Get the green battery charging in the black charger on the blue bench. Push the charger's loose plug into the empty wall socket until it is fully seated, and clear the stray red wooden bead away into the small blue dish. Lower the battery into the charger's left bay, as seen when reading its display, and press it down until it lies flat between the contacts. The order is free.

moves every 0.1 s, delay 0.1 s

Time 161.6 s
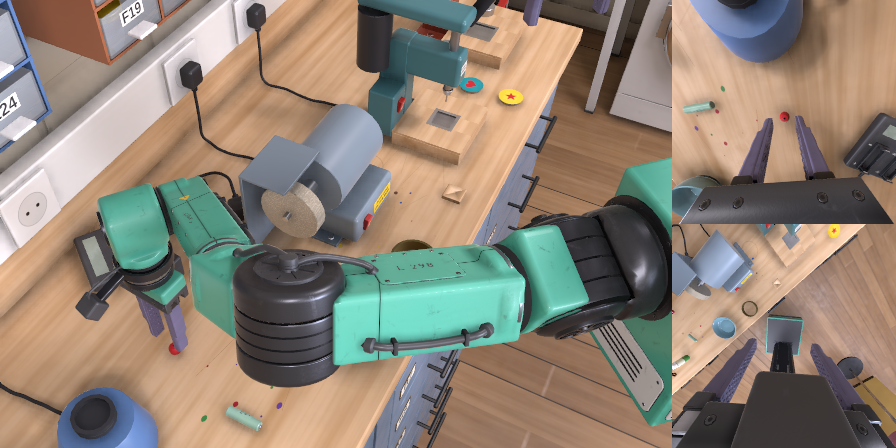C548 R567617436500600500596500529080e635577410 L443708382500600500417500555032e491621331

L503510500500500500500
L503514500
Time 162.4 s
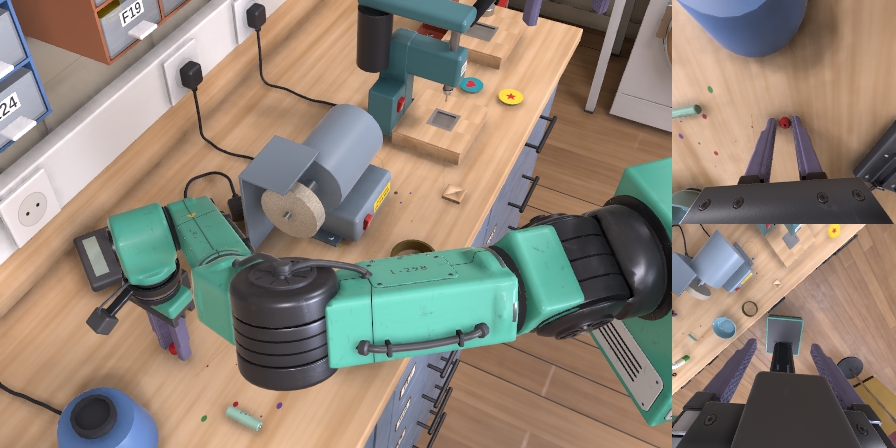C548 R567617436500600500596500529080e635577410 L444716383500600500417500555023e490625333

hold
L501499499500500500477
hold
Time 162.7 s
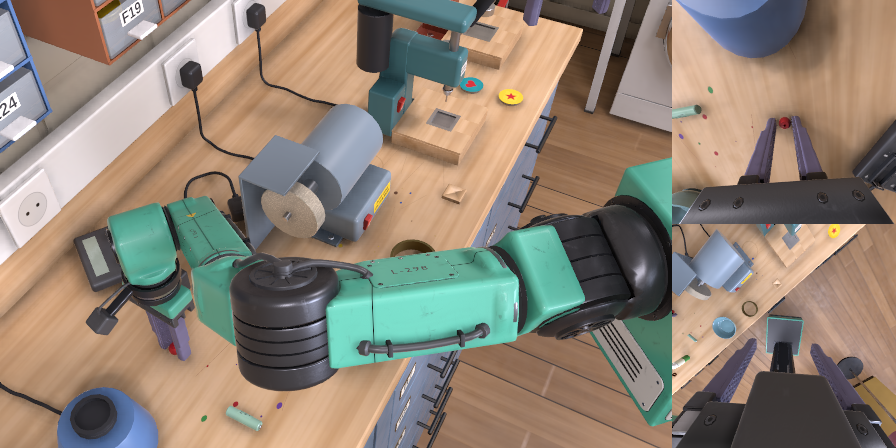C548 R567617436500600500596500529080e635577410 L444716383500600500417500555023e490625333

hold
hold
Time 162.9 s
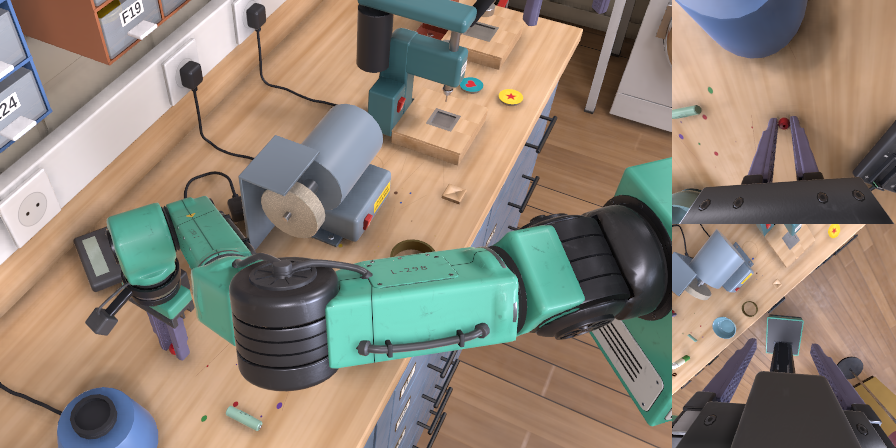C548 R567617436500600500596500529080e635577410 L444716383500600500417500555017e490625333

hold
hold
L502485500500501500500
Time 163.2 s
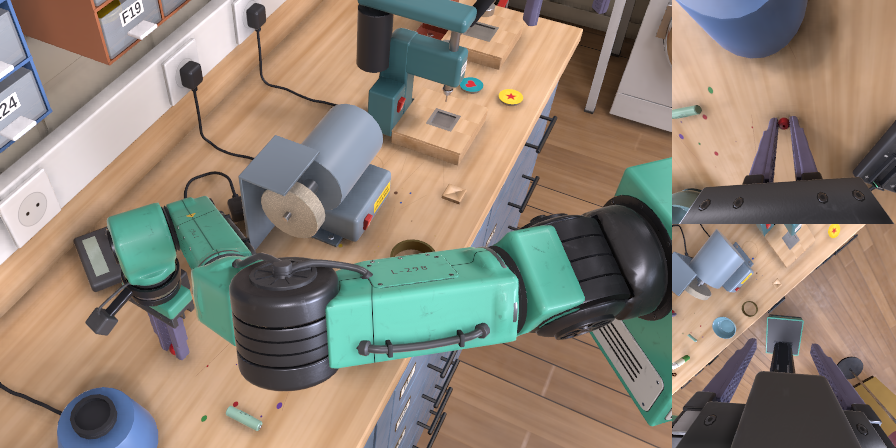C548 R567617436500600500596500529080e635577410 L444716383500600500417500555017e490625333

L504472500500503500500
L517468501500509498500
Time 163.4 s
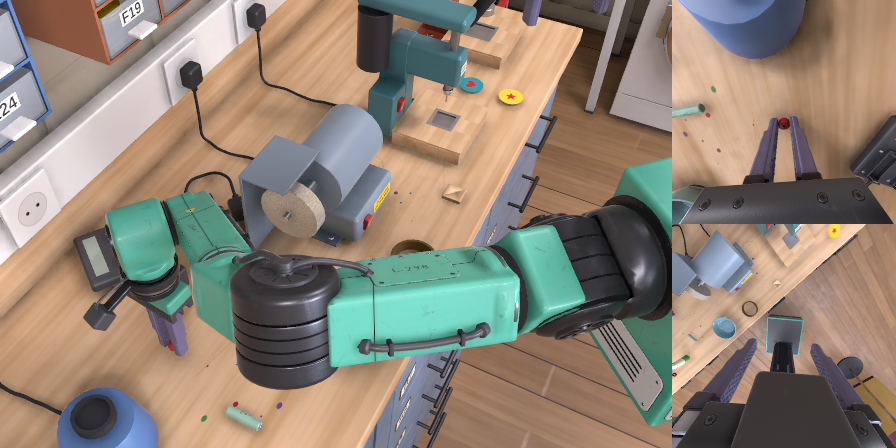C548 R567617436500600500596500529080e635577410 L444712383500600500417500556017e491623332

L532471504500515496500
L544480506499517495500
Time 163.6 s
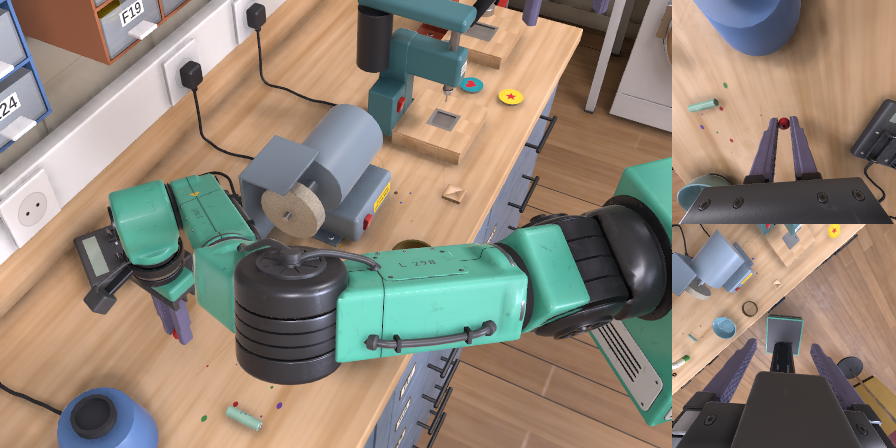C548 R567617436500600500596500529080e635577410 L448706384501600500422501563017e492618330

L551489507499517495500
L553493507499517495500
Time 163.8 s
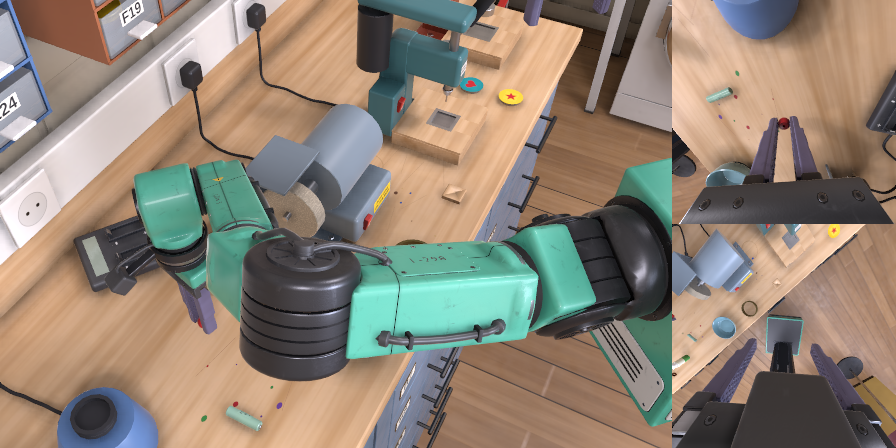C548 R567617435500600500596500529080e635577410 L458702385504600499431503572017e493613329

L554494507499517495500
L554494507498517495500
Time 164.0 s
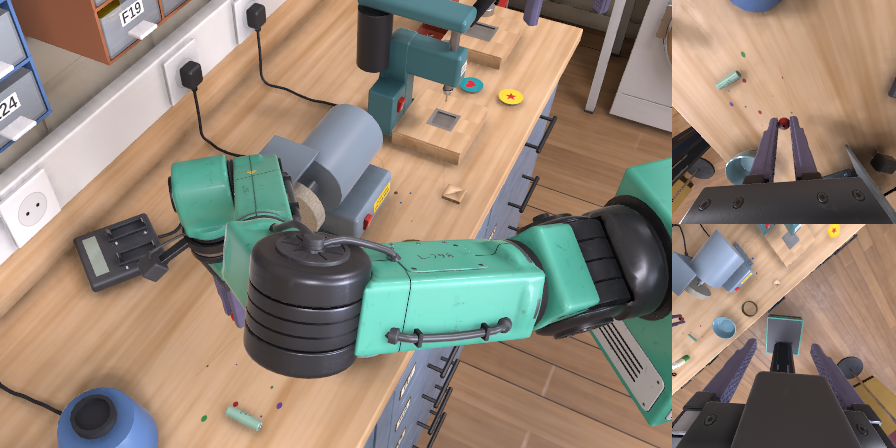C548 R567617436500600500596500529080e634577410 L469701387507600498441506580017e495610327

L554494507498517495500
L554494507498517495500
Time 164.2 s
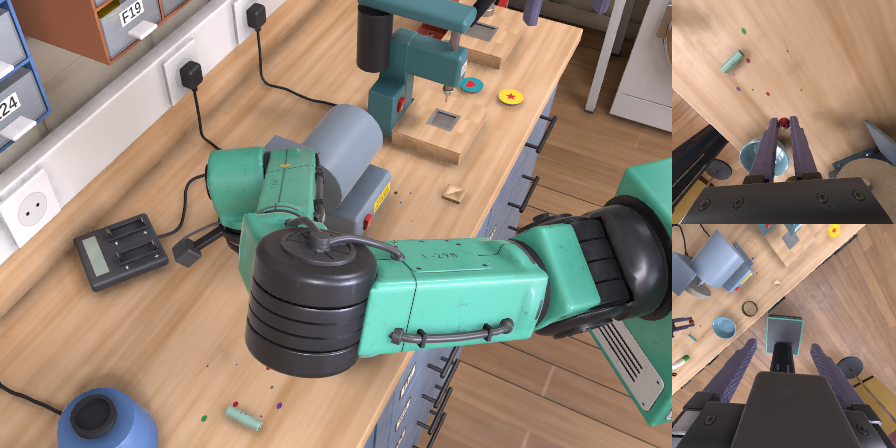C548 R567617436500600500596500529080e634577410 L481700388509599495452509587017e496609326

L552495507497517496500
L547497506497516496500
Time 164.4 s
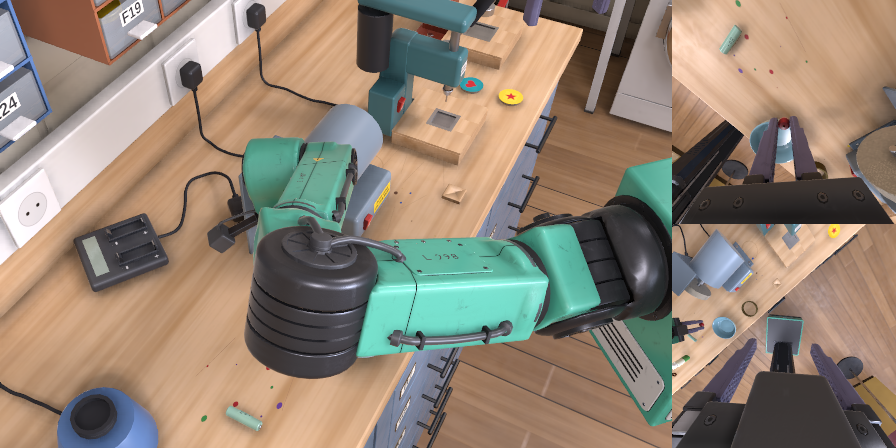C548 R567617435500600500596500529080e634577410 L492699390511599492464512592017e496609327

L541501505498513496500
L528505502499509497500
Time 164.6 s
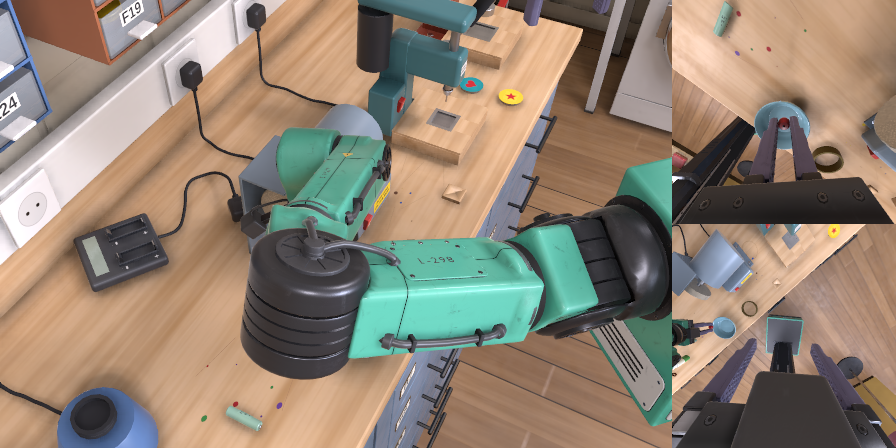C548 R567617436500600500596500529080e634577410 L502698391512599488475515596017e494611328

L515507500
L507505499500502500500
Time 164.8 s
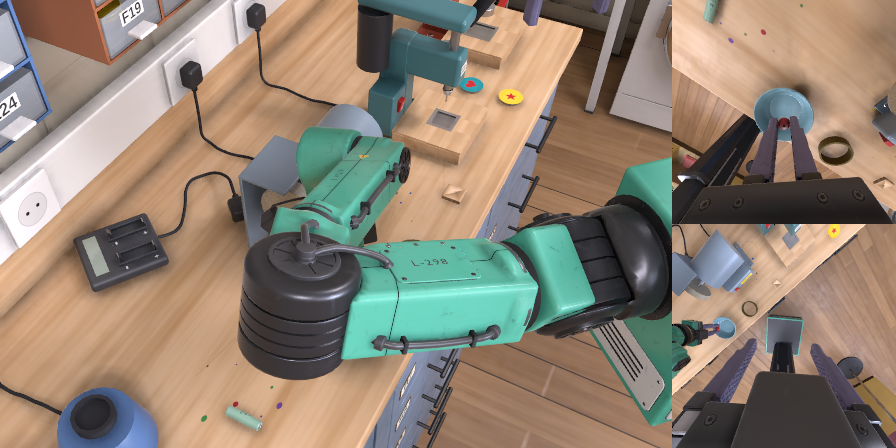C548 R567617436500600500596500529080e634577410 L506700391513598487480516597017e493614329

L503501499500501500500
hold
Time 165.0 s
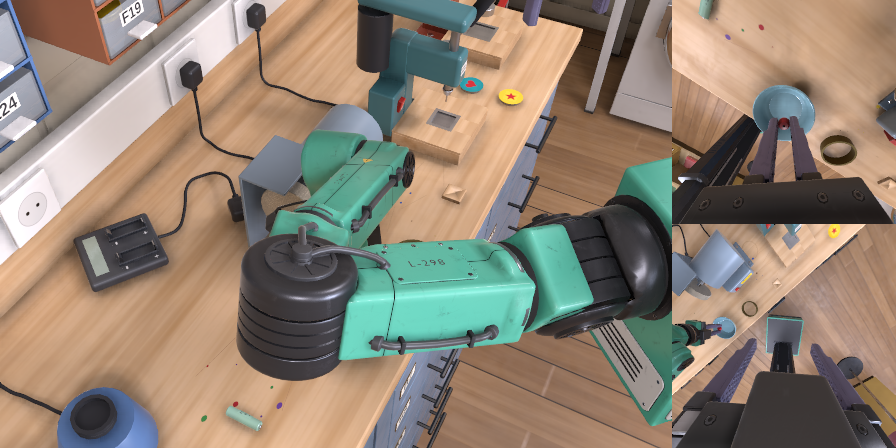C548 R567617435500600500596500529080e634577410 L507701391513598487481516597017e493615330

L501499500
hold
hold
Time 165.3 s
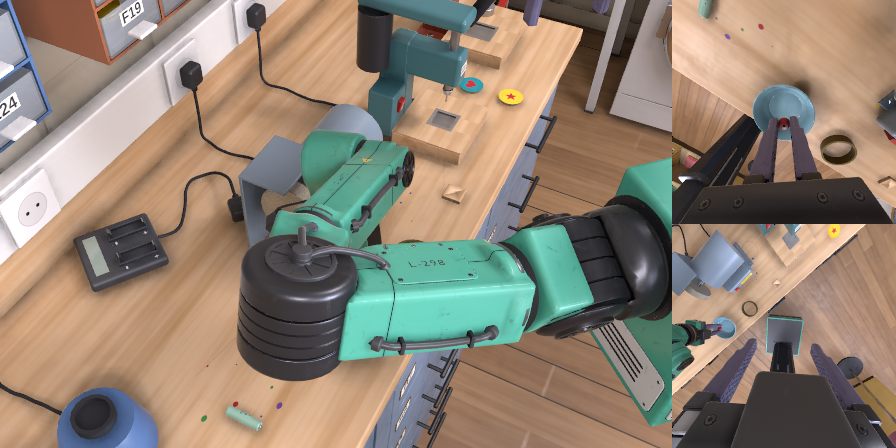C548 R567617436500600500596500529080e634577410 L507701392513598487481516597017e492615330

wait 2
L501508498
L502518498
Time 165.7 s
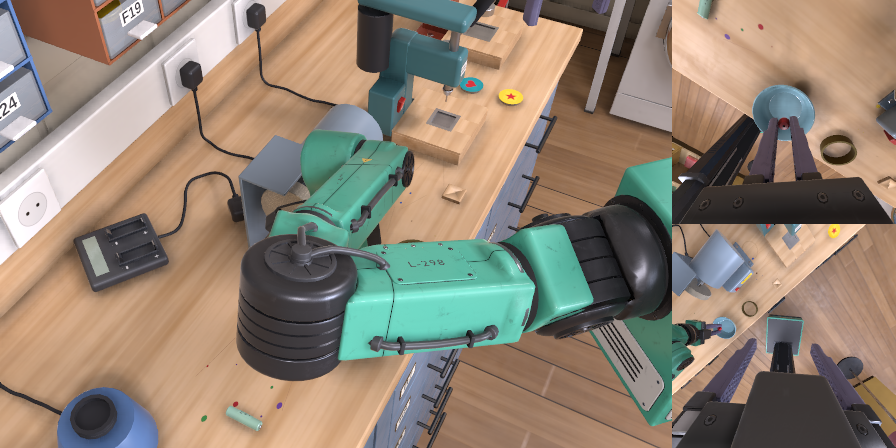C548 R567617436500600500596500529080e634577410 L507701392513598487481516597017e492615330

L502525498
L502527498
